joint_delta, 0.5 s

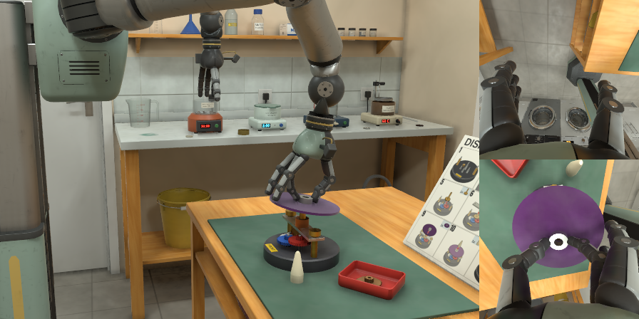R joints 101 34 -122 97 -68 14 -29, 501 -215 1002, -16 0 -99, -99 0 16, 26, tips 0 -23 144, 23 78 145, 0 20 146, -23 77 145. L joints -20 129 8 116 -58 25 -137, 441 429 1165, 0 0 -100, 0 -100 0, 126, tips 0 76 145, 23 -74 147, 0 -74 147, -23 -74 147. Torso joints 876. Base. Camera 59 -1200 1320, 28 94 -22, 96 -28 1

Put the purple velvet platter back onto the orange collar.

R500520503542511462522485t500515494i500500500m500476491r500500500 L501500500501500500500500
